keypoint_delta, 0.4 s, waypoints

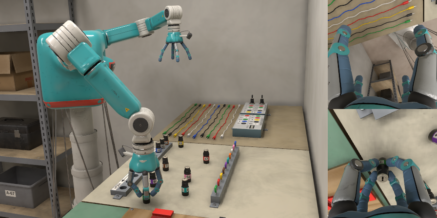R -75 466 931, -1 100 0, 100 1 9, 22, tips 0 -17 123, 18 0 123, 0 18 123, -18 0 123. L 47 157 1711, 0 100 0, 13 0 -99, 126, tips 0 73 123, 73 0 123, 0 -73 123, -73 0 123. Base. Camera 498, -1 23 97, 100 5 0

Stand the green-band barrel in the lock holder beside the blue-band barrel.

R500506501520501501480500497t500514493i480500490m500480490r519500490 L500500500 B500500500
